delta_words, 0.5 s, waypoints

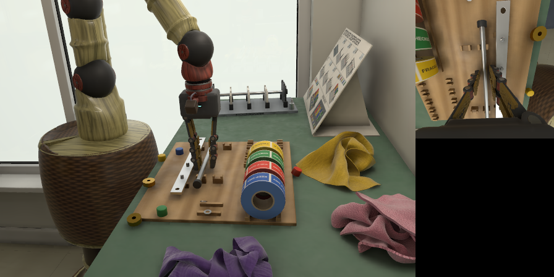R -36 412 910, 0 100 0, -99 0 17, 24. Camera 450, -3 36 93, 100 7 0

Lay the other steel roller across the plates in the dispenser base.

R right 0 close 24
